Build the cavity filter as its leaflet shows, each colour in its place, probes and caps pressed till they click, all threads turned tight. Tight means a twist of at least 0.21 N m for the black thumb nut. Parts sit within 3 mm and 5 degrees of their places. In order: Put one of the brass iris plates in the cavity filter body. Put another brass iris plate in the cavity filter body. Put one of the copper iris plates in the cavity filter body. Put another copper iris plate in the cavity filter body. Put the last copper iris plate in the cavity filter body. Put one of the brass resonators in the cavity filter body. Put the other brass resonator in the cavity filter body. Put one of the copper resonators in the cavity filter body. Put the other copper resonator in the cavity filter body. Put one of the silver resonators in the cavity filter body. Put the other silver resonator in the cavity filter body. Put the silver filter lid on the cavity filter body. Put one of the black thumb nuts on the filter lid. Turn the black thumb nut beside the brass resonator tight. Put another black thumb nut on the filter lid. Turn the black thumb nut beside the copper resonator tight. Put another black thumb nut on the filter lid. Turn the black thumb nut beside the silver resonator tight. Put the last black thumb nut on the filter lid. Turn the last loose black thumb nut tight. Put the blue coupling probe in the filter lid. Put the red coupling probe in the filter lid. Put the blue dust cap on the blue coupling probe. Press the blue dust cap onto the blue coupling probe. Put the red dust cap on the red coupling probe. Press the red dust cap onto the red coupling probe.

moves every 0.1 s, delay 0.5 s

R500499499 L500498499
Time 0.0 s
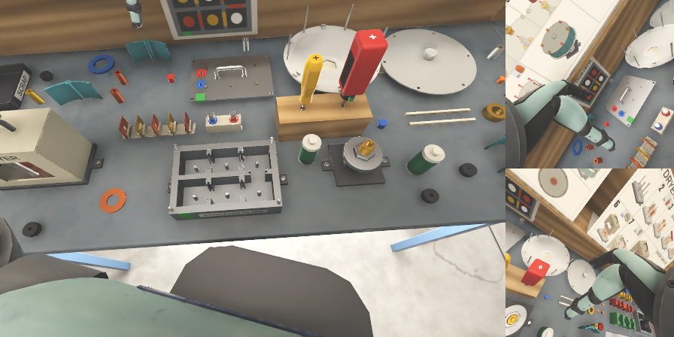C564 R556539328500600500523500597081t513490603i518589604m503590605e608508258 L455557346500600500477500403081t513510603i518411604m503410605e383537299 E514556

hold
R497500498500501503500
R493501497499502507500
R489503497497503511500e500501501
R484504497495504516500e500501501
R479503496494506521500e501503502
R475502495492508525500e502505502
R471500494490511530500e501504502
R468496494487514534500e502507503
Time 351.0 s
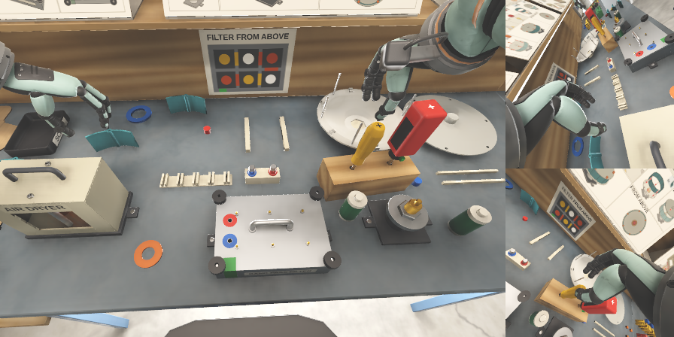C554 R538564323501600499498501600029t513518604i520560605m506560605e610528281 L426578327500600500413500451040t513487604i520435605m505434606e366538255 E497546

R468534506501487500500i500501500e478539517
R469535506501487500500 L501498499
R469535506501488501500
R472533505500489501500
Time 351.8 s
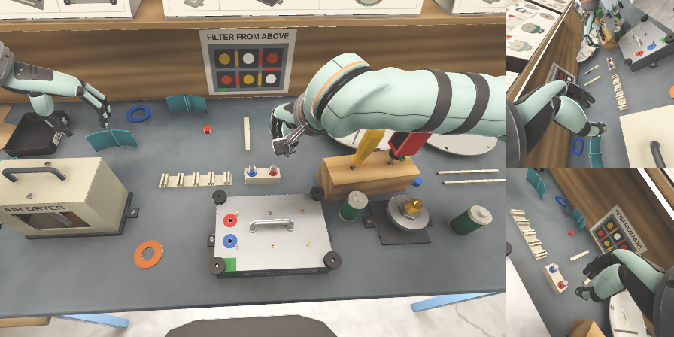C554 R508595330501600500462501592025t513521605i520558606m505559605e592555301 L426578326500600500413500451040t513487604i520435605m505434606e366537255 E497546

R499502499
hold
R501498499500500501500
hold
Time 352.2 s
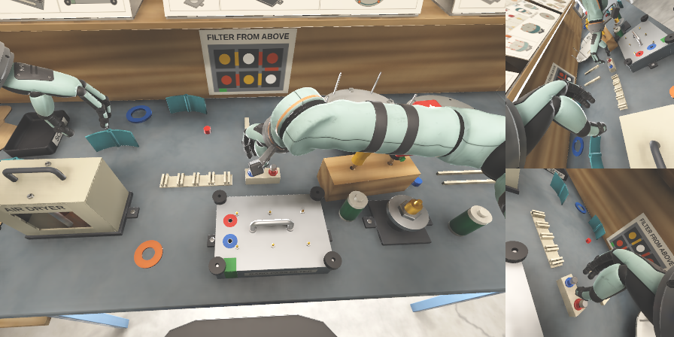C554 R497608332500600500448501586026t513520605i520559605m505559605e584567303 L426578326500600500413500451040t513487604i520435605m505434606e366537255 E497546

hold
hold
hold
R502499500
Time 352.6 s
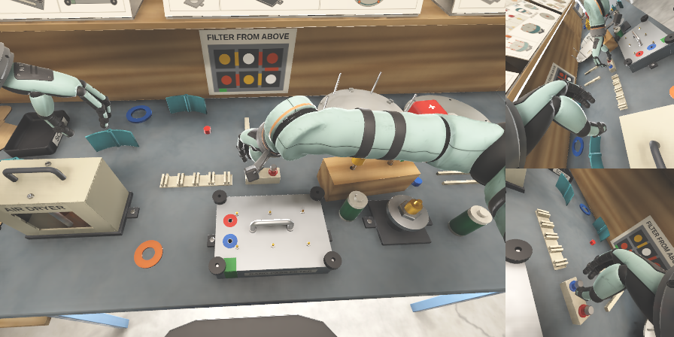C554 R495611333500600500446500584026t513520605i520559605m505559605e582569303 L426578326500600500413500451040t513487604i520435605m505434606e366537255 E497546

hold
hold
R501498499
hold
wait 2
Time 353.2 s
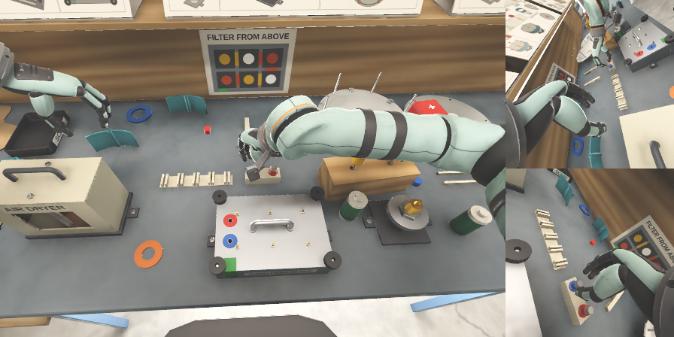C554 R496611333500600500446500584026t513520605i520559605m505559605e583569303 L426578326500600500413500451040t513487604i520435605m505434606e366537255 E497546

hold
hold
hold
R501498500
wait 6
R501506499
R500514498
R500514498
R501511499
R501505499
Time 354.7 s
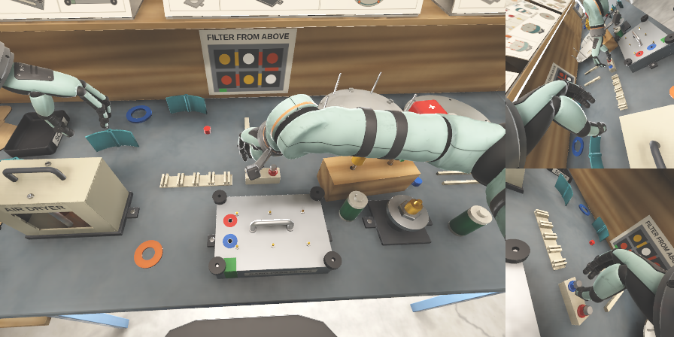C554 R496610333500600500446500584026t513520605i520559605m505559605e583568303 L426578326500600500413500451040t513487604i520435605m505434606e366537255 E497546

hold
hold
R501499499t500504500i500497500m500497500
Rt500506500i500495500m500495500
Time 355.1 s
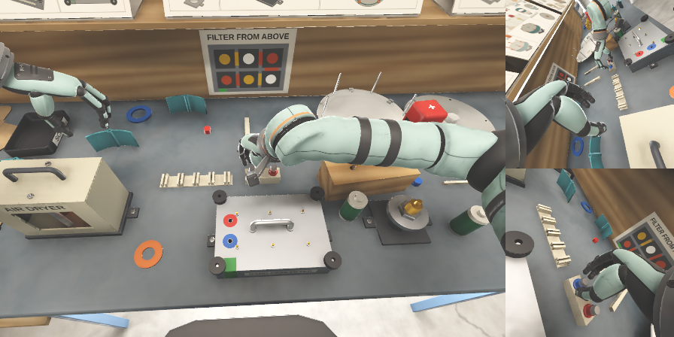C554 R496615333500600500446500584026t513520605i520559605m505559605e583572302 L426578326500600500413500451040t513487604i520435605m505434606e366537255 E497546

Ri500495500m500495500
Rt500505500i500494500m500495500
Rt500505500i500494500m500495500
Rt500505500i500494500m500495500
Rt500500499i500497500m500494500
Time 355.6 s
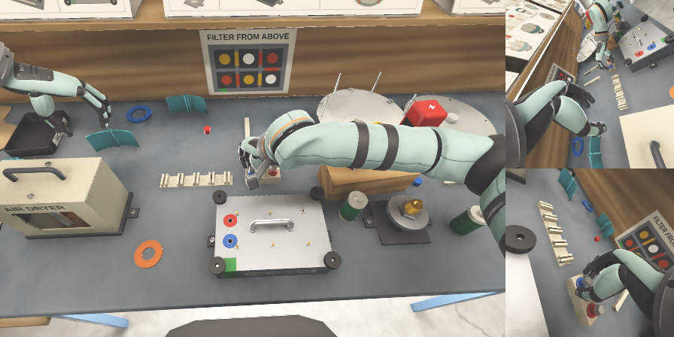C554 R496617333500600500446500584025t513521605i520558605m505558605e583573302 L426578326500600500413500451040t513487604i520435605m505434606e366537255 E497546

Rt500504499i500498499m500498499
Rt501509497i499496498m500497498
Rt501515495i499495497m500497497
Ri499494498m500495497
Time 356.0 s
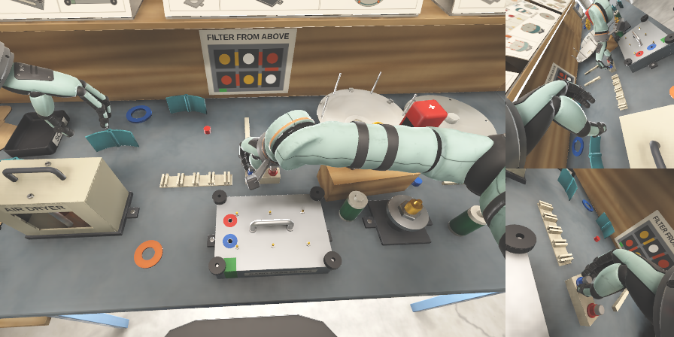C554 R496617333500600500446500584013t513527605i520552606m505552606e583573302 L426578326500600500413500451040t513487604i520435605m505434606e366537255 E497546

Rt501513496
Ri499493498
hold
hold
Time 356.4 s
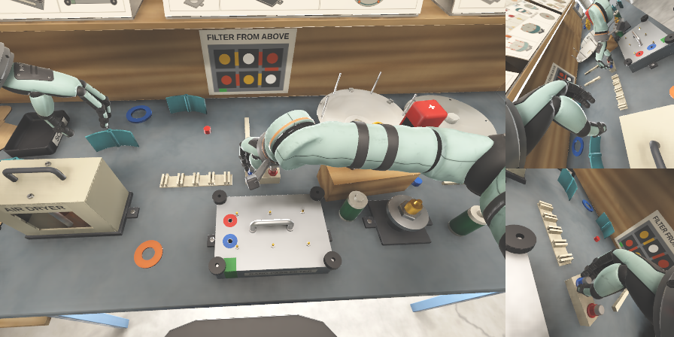C554 R496617333500600500446500584010t513527605i520550605m505550606e583573302 L426578326500600500413500451040t513487604i520435605m505434606e366537255 E497546

R501489499
R501480499
R500477498500498499500
R499477495500495500500
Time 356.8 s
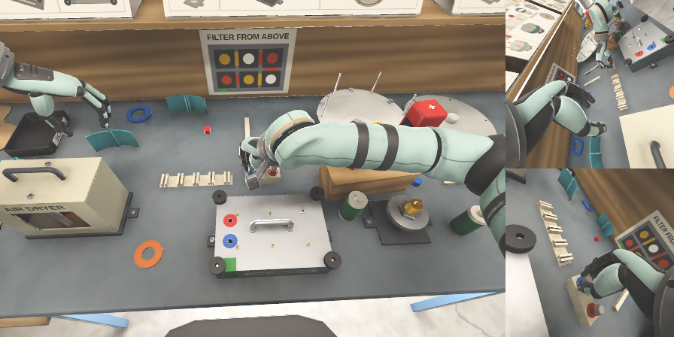C554 R496617333500600500446500584009t513529604i520550605m506550605e583573302 L426578326500600500413500451040t513487604i520435605m505434606e366537255 E497546

R499476490500490500500
R498477484500485500500
R495480479500483500500
R495485475500483500500
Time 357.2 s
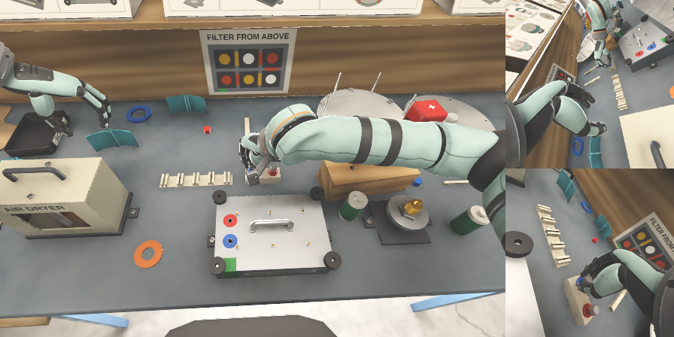C554 R496613333500600500446500584009t513529604i521550605m506550605e583570302 L426578326500600500413500451040t513487604i520435605m505434606e366537255 E497546

R494488473499482500500
R493491472499482500500
R492493471500483500500
R492495471500483500500
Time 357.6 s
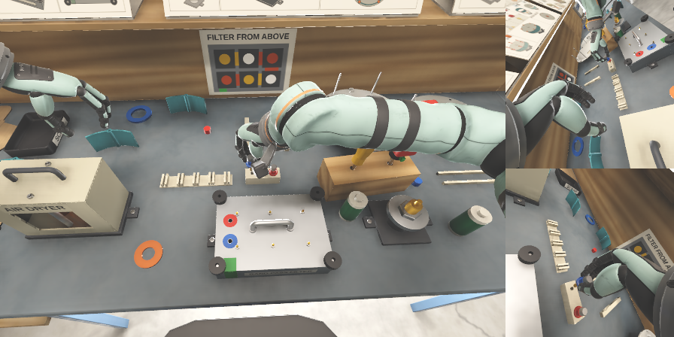C554 R495603329500600500434500575009t513529604i521550605m506550605e584564303 L426578326500600500413500451040t513487604i520435605m505434606e366537255 E497546

R492497471499482500500
R492499472499482500500
R494501473500483500500t502512496
R495503474500483500500
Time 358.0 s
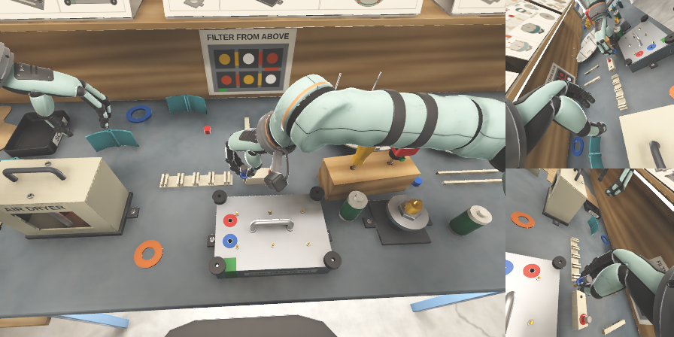C554 R491598317500600500416500554009t513529604i521550605m506550605e585562304 L426578326500600500413500451040t513487604i520435605m505434606e366537255 E497546

R497507475499483500500
R499510476499483501500
R501510480500486501500
R502509486500491500500
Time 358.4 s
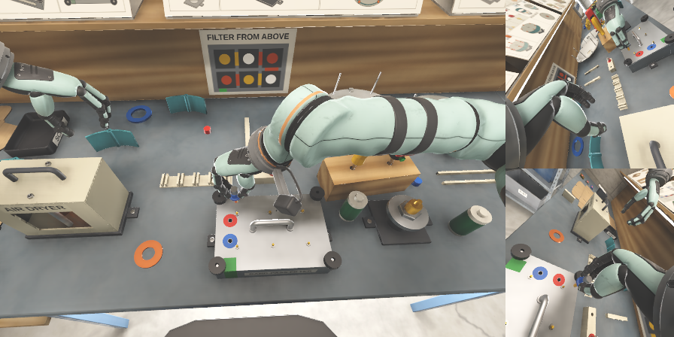C554 R488598305501600500405501530009t513529604i521550605m506550605e583562305 L426578326500600500413500451040t513487604i520435605m505434606e366537255 E497546

R501505493500495500500
hold
hold
hold
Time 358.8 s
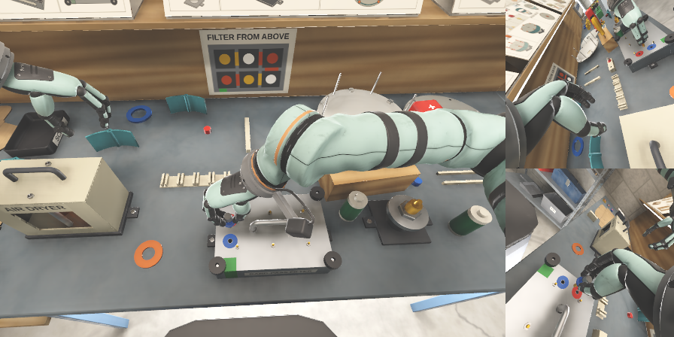C554 R486601294500600500400500504009t513529604i521550605m506550605e581566304 L426578326500600500413500451040t513487604i520435605m505434606e366537255 E497546

hold
hold
hold
R502499499499501500500
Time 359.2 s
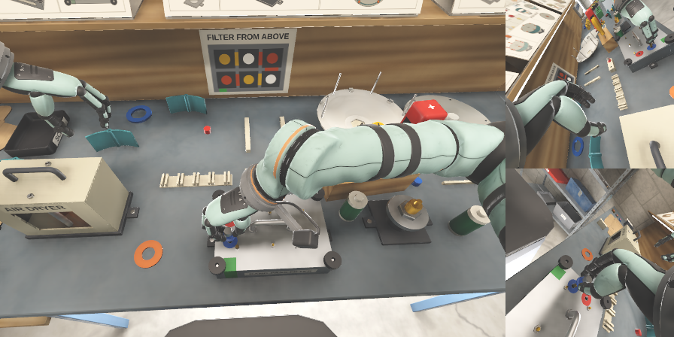C554 R486604291500600500400500494009t513529604i521550605m506550605e581569304 L426578326500600500413500451040t513487604i520435605m505434606e366538255 E497546

R502502500498501500500
R501503500498501501500
R501503499
R501504499500500500500
R501504499
R501503499
R501503499
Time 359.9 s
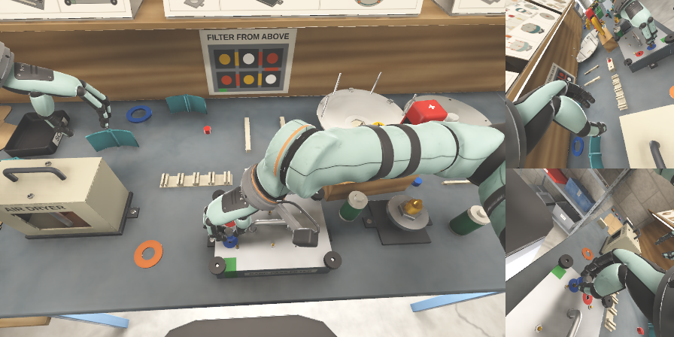C554 R486605291500600498400500496009t513529604i521550605m506550605e581569304 L426578326500600500413500451040t513487604i520435605m505434606e366538255 E497546

R501503499t503512496
hold
R501498499
hold
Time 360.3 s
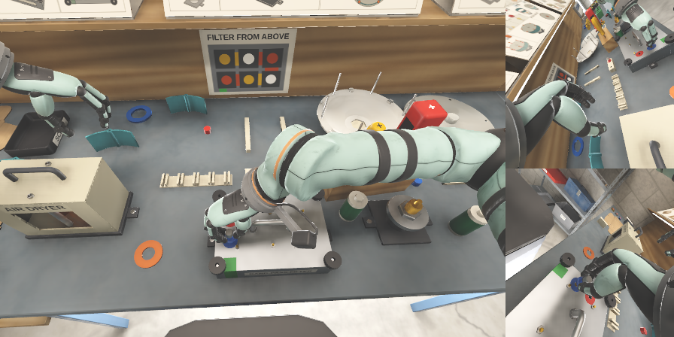C554 R486607291500600498400500496009t513529604i521550605m506550605e581571303 L426578326500600500413500451040t513487604i520435605m505434606e366538255 E497546

hold
hold
hold
hold
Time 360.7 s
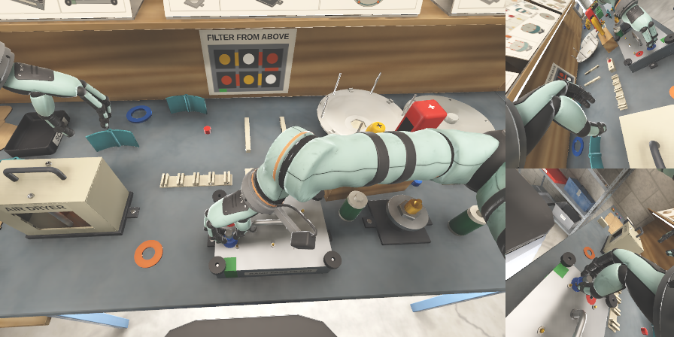C554 R486607291500600498400500496009t514529604i521550605m506550605e581572303 L426578327500600500413500451040t513487604i520435605m505434606e366538255 E497546

R501501499
R501503499
R501505499
R501506499
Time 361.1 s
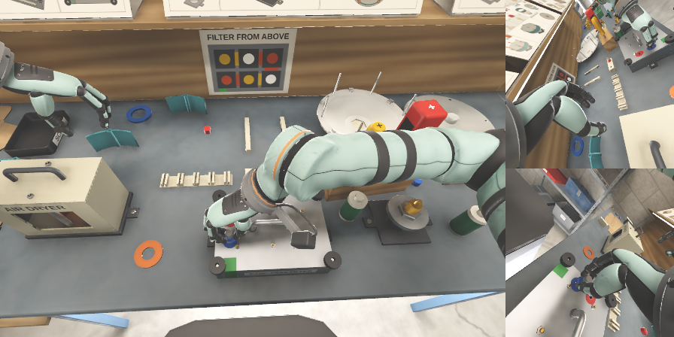C554 R486607291500600498400500496009t514529604i521550605m506550605e581571303 L426578327500600500413500451040t513487604i520435605m505434606e366538255 E497546

R501506499
R502505499
R502506499t500512496i498492497
R501508499
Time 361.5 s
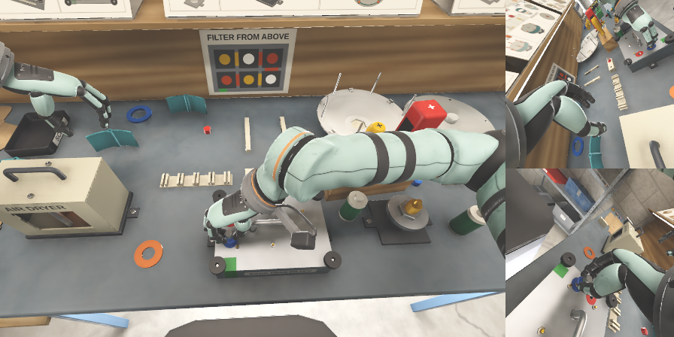C554 R486608291500600498400500496008t514529604i521550605m505550605e581572303 L426578327500600500413500451040t513487604i520435605m505434606e366538255 E497546

R502509499
R502510499i498494498
R502512499
R502509499
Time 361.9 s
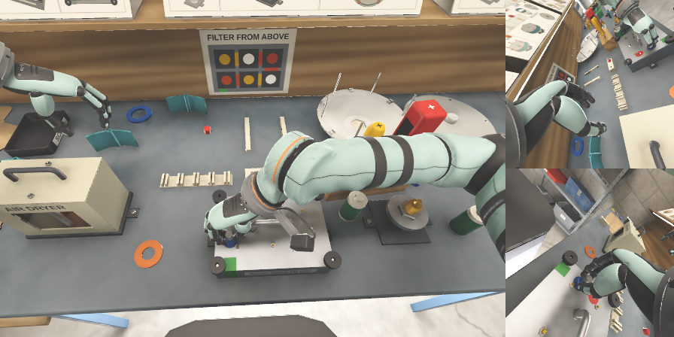C554 R486609291499600498400499496008t515529604i521550605m505550604e581573303 L426578327500600500413500451040t513487604i520435605m505434606e366538255 E497546

R502509499
hold
hold
R503504499
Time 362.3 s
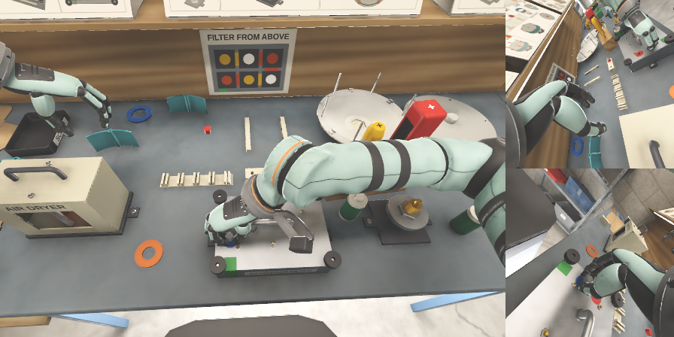C554 R486611291499600498400499496009t514528604i520549605m505549603e582575302 L426578327500600500413500451040t513487604i520435605m505434606e366538256 E497546

R503500499
R502498499
R502496499
R502496499
R501496499
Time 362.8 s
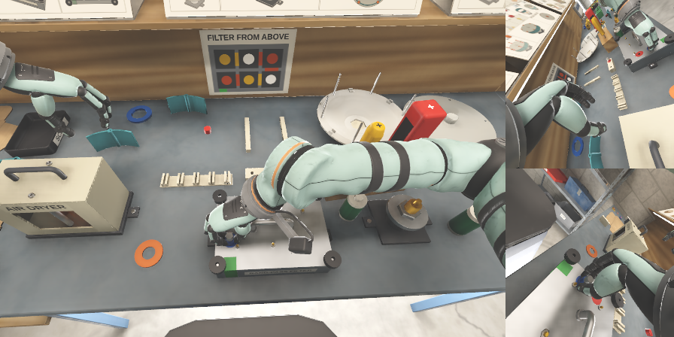C554 R486612291499600498400499496009t514528604i520549605m505549603e582575302 L426578327500600500413500451040t513487604i520435605m505434606e366538256 E497546

hold
Rt500511496i499492497m499493497
hold
hold
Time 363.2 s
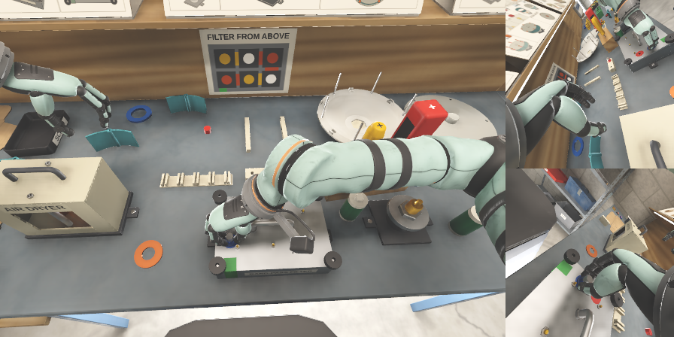C554 R486611291500600498400500496009t514529604i520550605m505550605e582574302 L426578326500600500413500451040t513487604i520435605m505434606e366537255 E497546

R501499499
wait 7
Rt500508498i499496499m500495498
R501497499t500502500i500499500m500499500
R501496499t500499500i500501500m500501500
Rt500499500i500501500m500502500
Rt500498500i500502500
Rt500498500i500502500m500502500
Rt500496500i500504500m500504500
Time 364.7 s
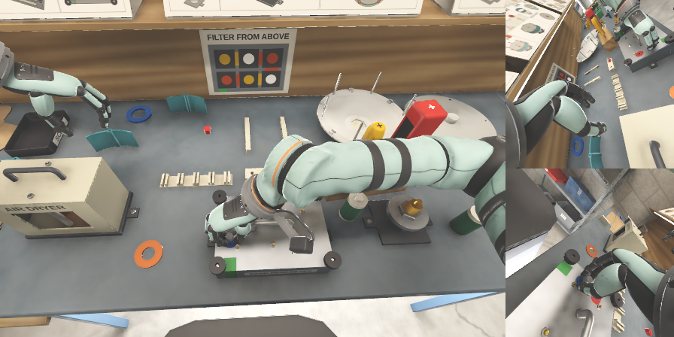C554 R486611291500600498400500496008t514529604i520549605m504550604e581574302 L426578326500600500413500451040t513487604i520435605m505434606e366538255 E497546

hold
Ri500503500
hold
Ri499501500m501501501
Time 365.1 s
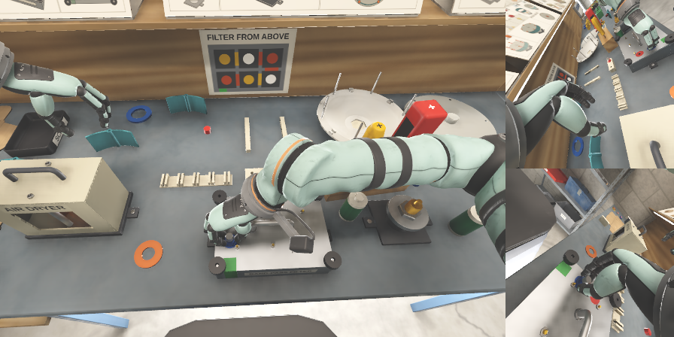C554 R486610291500600498400500496013t513526605i521552605m504552605e581574302 L426578326500600500413500451040t513487604i520435605m505434606e366537255 E497546

Rt499499500i499501500
Rm501501500
R501498499
R501497499
R501492499
R501488499
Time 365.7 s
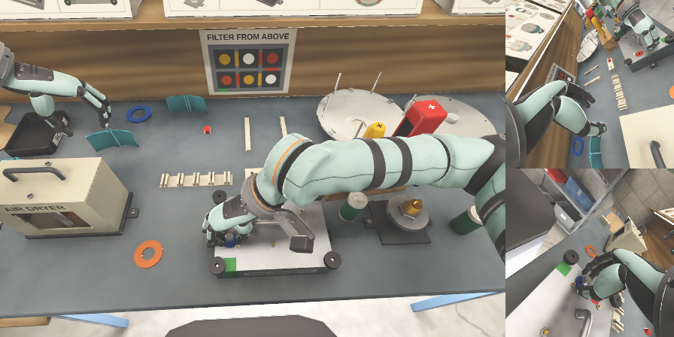C554 R486610291500600498400500496021t513523605i520556605m505556605e581573302 L426578326500600500413500451040t513487604i520435605m505434606e366538255 E497546

R501488499
R501491499
hold
hold
R501497501500501500500
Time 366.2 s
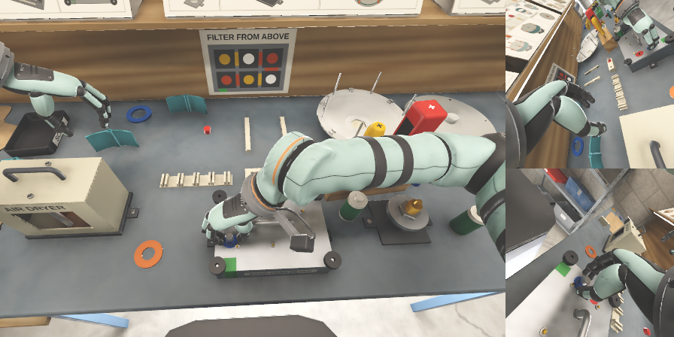C554 R486609291500600498400500496022t513522605i520556605m506556605e581572303 L426578326500600500413500451040t513487604i520435605m505434606e366537255 E497546

R499489508500506500500t500498500i500502500m500502500
R498482516500512500500
R501482522500516500500
R506487526501518500500
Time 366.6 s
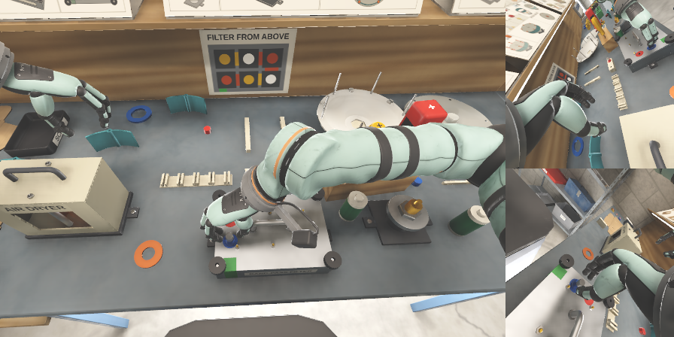C554 R486606291500600498400500496022t512522605i520556605m506557605e581570303 L426578326500600500413500451040t513487604i520435605m505434606e366538255 E497546

R512493528501518500500
R516497528501518500500
R518501528501519500500
R518504528500519500500
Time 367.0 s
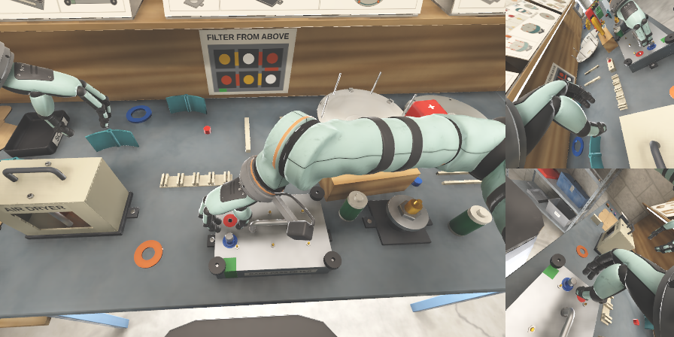C554 R485602295500600497400500505024t512521605i520558605m506558605e581566304 L426578326500600500413500451040t513487604i520435605m505434606e366537255 E497546

R519507527500518500500
R519508525501518499500
R518510524501518499500
R518511523501518500500
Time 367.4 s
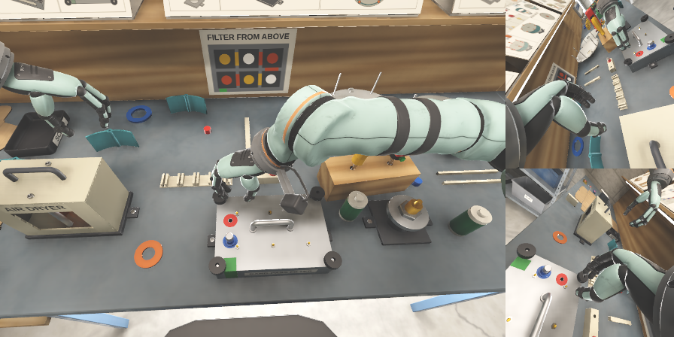C554 R490598307499600498405500533026t512520605i520558605m506558605e585561303 L426578326500600500413500451040t513487604i520435605m505434606e366537255 E497546

R518512522501518500500
R517513521501518499500
R513512516501515499500
R510509511501510500500
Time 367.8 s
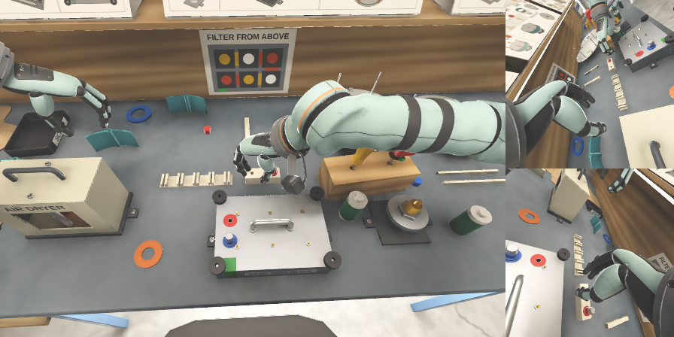C554 R497602320499600498419500558026t512520605i520558605m506558605e591562301 L426578326500600500413500451040t513487604i520435605m505434606e366537255 E497546

R506504505500505500500
hold
hold
hold
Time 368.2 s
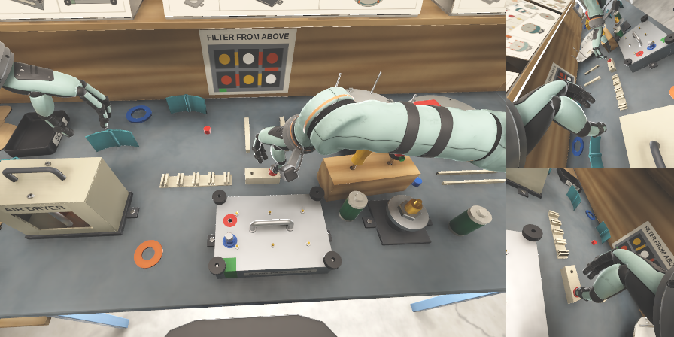C554 R505608330500600499438500578026t512520605i520558605m506558605e593564299 L426578326500600500413500451040t513487604i520435605m505434606e366537255 E497546

hold
hold
hold
hold
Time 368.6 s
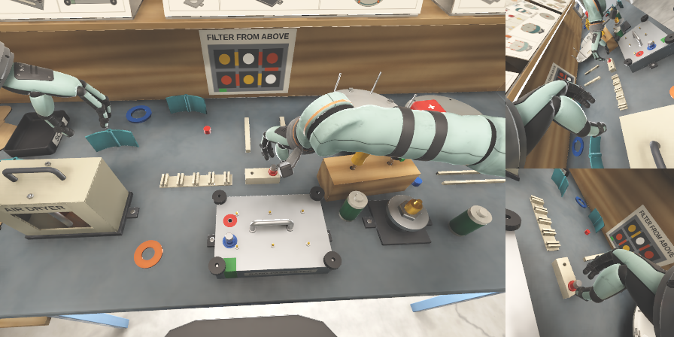C554 R508610334500600499446501584026t512520605i520558605m506558605e594566298 L426578326500600500413500451040t513487604i520435605m505434606e366537255 E497546

R500506499501500500500
R500513498
R500513498
R500510498
R500505498
R501500499
hold
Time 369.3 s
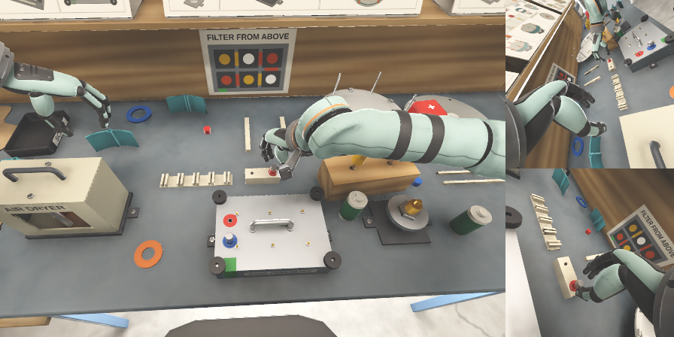C554 R508613334500600500446500584026t512520605i520558605m506558605e593567298 L426578326500600500413500451040t513487604i520435605m505434606e366537255 E497546

Rt500506500i500494500m500495500
hold
Rt500506500i500494500
Rt500505500i500494500m500495500
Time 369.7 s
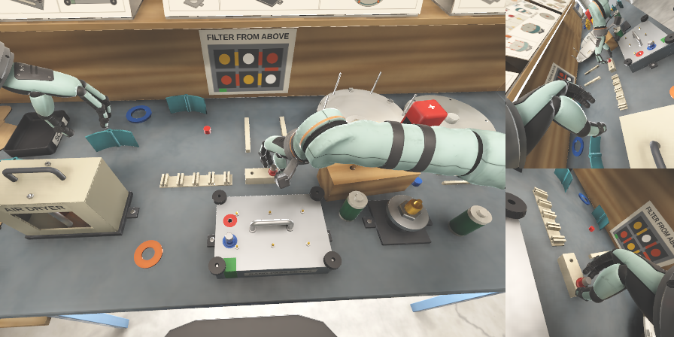C554 R507617333500600500446500584026t512520605i520558605m506558605e593570297 L426578326500600500413500451040t513487604i520435605m505434606e366537255 E497546

Rt500505500i500494500m500495500
Rt500505500i500494500m500495500
Rt500502499i500498499m500499500
Rt501507498i499497499m500498499
Rt502512496i499495498m499496498
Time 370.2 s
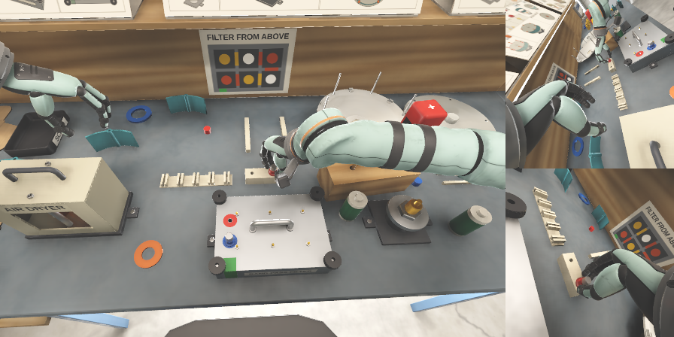C554 R507617333500600500446500584016t512525605i520553606m506554605e593570297 L426578326500600500413500451040t513487604i520435605m505434606e366537255 E497546

Rt502514495i499494497m499495497
Ri499493497
Rt501513496i498492498m500494498
Ri498492498m500494498
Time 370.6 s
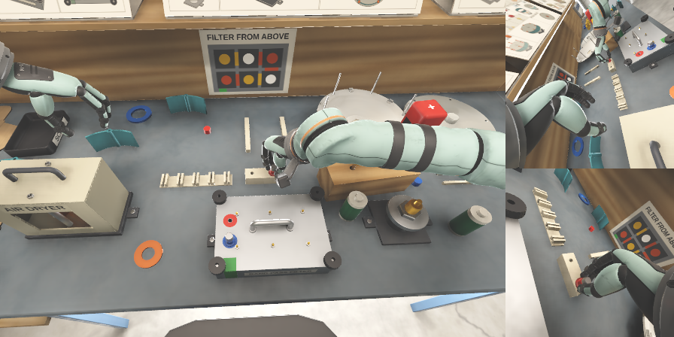C554 R507617333500600500446500584011t512527605i520549606m506551606e593570297 L426578326500600500413500451040t513487604i520435605m505434606e366537255 E497546

hold
hold
R501490499
R500481499
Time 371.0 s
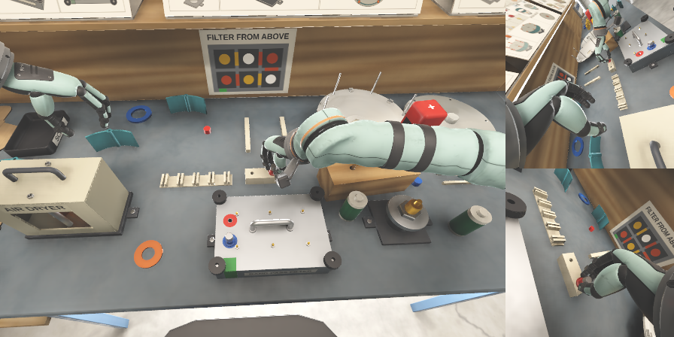C554 R507617333500600500446500584008t513529604i521549605m505551605e593570297 L426578326500600500413500451040t513487604i520435605m505434606e366537255 E497546

R500478498500498500500
R499477497500495500500
R497478493500490500500
R494479488500485500500
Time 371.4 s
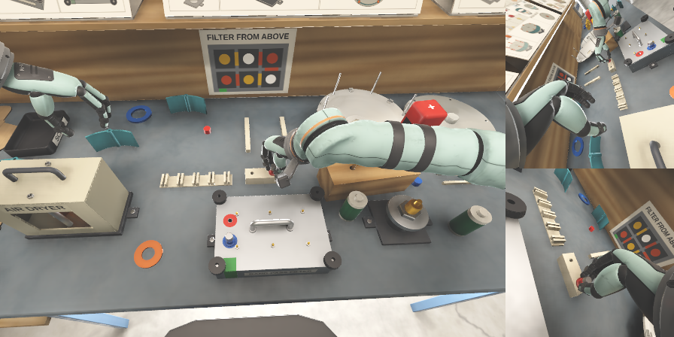C554 R507617333500600500446500584008t512529604i520549606m505551605e593570297 L426578326500600500413500451040t513487604i520435605m505434606e366537255 E497546

R491482484500483500500
R489486481500483500500
R487489479500483500500
R486491478500483500500
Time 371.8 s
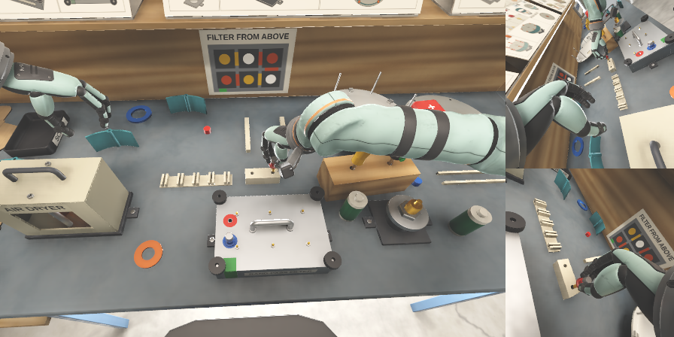C554 R507608333500600500443500582008t512529604i520549606m505551605e594564298 L426578326500600500413500451040t513487604i520435605m505434606e366537255 E497546

R486493477500483500500
R485495476500483501500
R485497477499483501500e489506505
R486498478500482500500e488508505
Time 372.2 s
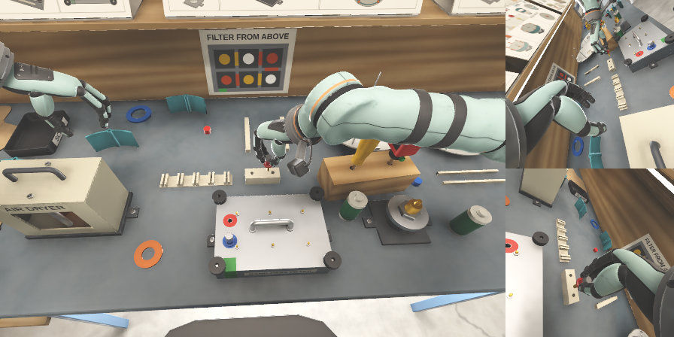C554 R503601326500600500425500566008t512529604i520549606m505551605e594560299 L426578326500600500413500451040t513487604i520435605m505434606e366537255 E497546

R486500478500482500500
R487502478500483500500
R488506480500483500500
R489508482499484500500
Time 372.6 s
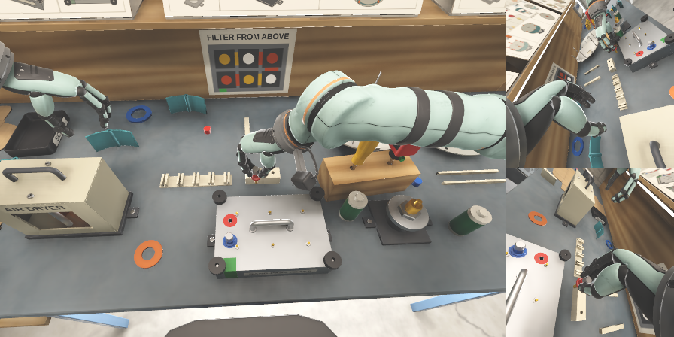C554 R496598317500600501410500543008t512529604i520549606m505551605e591560301 L426578326500600500413500451040t513487604i520435605m505434606e366537255 E497546

R492509485499486500500
R495508489500490501500
R498504494500495501500
R500501497
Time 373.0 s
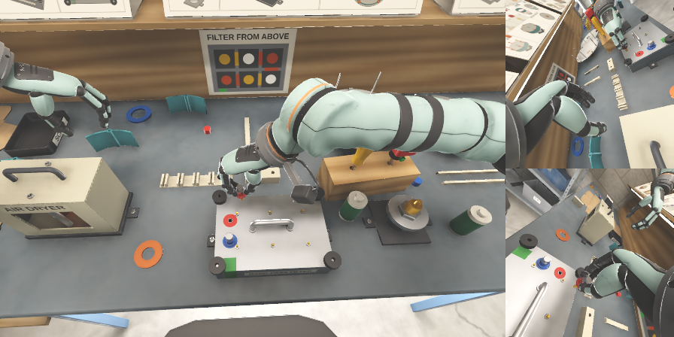C554 R490599307500600501402500517008t512529604i520549606m505551605e586563303 L426578326500600500413500451040t513487604i520435605m505434606e366537255 E497546

hold
hold
hold
hold
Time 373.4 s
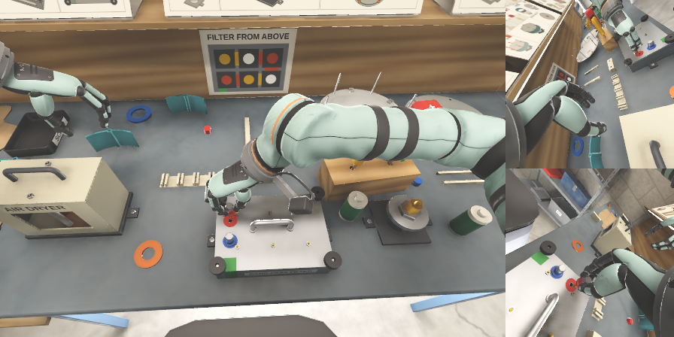C554 R486603301500600500400500496008t512529604i520549606m505551605e582567304 L426578326500600500413500451040t513487604i520435605m505434606e366537255 E497546

hold
R501499499
R502501499498500501500
R502502499
R501503499
R501503499
R501503499
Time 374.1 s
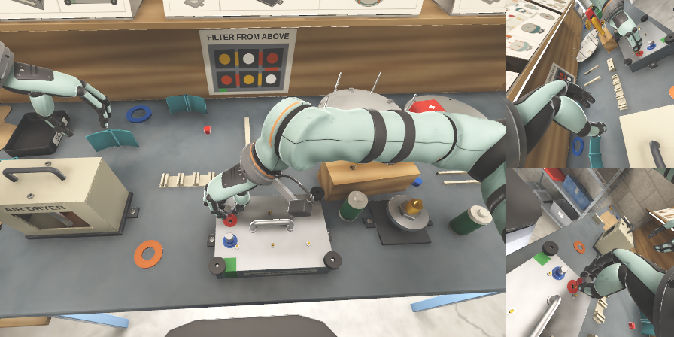C554 R485604300500600500400500495008t512529604i520549606m505551605e581568304 L426578326500600500413500451040t513487604i520435605m505434606e366537255 E497546

R501503499
R501503499
R501503499
hold
